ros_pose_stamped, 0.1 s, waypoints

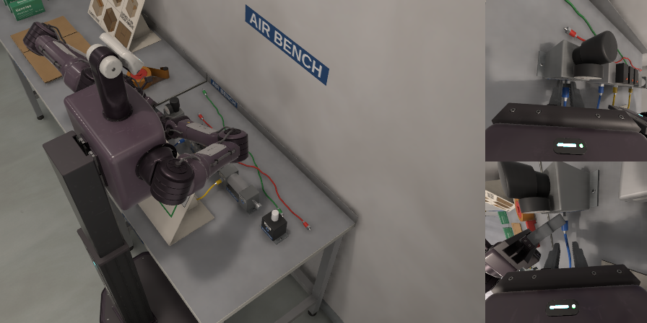R 294 339 67, 12 74 -66, 0 -67 -74, 24. L 345 369 58, 47 -49 -74, -1 -84 55, 14. Base. Camera -245 -933 1513, 38 50 -78, 80 -60 1
right_pose: {position: {x: 0.2937, y: 0.3392, z: 0.0671}, orientation: {x: -0.912, y: 0.025, z: -0.057, w: 0.406}}
right_gripper: {position: 0.0239}
left_pose: {position: {x: 0.3450, y: 0.3686, z: 0.0579}, orientation: {x: 0.930, y: 0.062, z: 0.232, w: 0.278}}
left_gripper: {position: 0.0138}
base: {forward: 0.0000, left: 0.0000, turn_left: 0.000}

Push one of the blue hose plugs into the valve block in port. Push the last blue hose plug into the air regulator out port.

right_pose: {position: {x: 0.2949, y: 0.3408, z: 0.0651}, orientation: {x: -0.912, y: 0.026, z: -0.057, w: 0.404}}
left_pose: {position: {x: 0.3441, y: 0.3627, z: 0.0578}, orientation: {x: 0.928, y: 0.061, z: 0.235, w: 0.283}}
left_gripper: {position: 0.0000}
base: {forward: 0.0001, left: 0.0000, turn_left: -0.001}
